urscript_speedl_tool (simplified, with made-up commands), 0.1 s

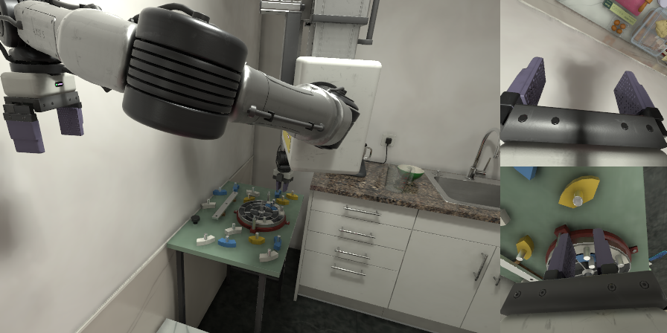R 207 643 1362, 0 100 0, 84 0 -55, 27. L -327 145 466, 0 100 0, -3 0 -100, 94. Base. Camera 1572, 2 36 93, 100 -6 0

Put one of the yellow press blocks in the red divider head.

right: speedl(in_tool([0.148, 0.012, 0.005, 0.00, 0.01, 0.03]), a=5)
right: rq_move(163)
left: speedl(in_tool([0.000, 0.000, 0.000, 0.00, 0.00, 0.00]), a=5)
left: rq_move(0)
set_base([0.000, 0.000, 0.00])
